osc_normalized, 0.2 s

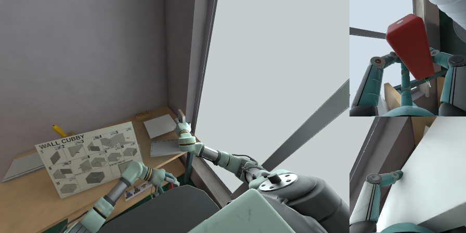R 575 -307 981, 89 -32 -32, 32 95 -6, 9, tips 0 -19 145, -1 6 144, -10 7 143. L 306 -148 818, -46 -72 -51, -44 69 -57, 29, tips 0 47 145, 14 -4 141, 5 -4 142. Base. Head -26 41. Camera 99 -37 1506, 68 -33 -66, -44 -90 0

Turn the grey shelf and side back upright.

[-0.028, -0.059, -0.014, -0.026, -0.173, 0.137, 0.30, 0.000, 0.000, 0.000, 0.000, 0.000, 0.000, 0.000, 0.000, 0.000, 0.000, 0.000, 0.000, 0.000, 0.000, 0.000, 0.50, 0.000, 0.000, 0.000, 0.000, 0.000, 0.000, 0.000, 0.000, 0.000, 0.000, 0.000, 0.000, 0.000, 0.000]
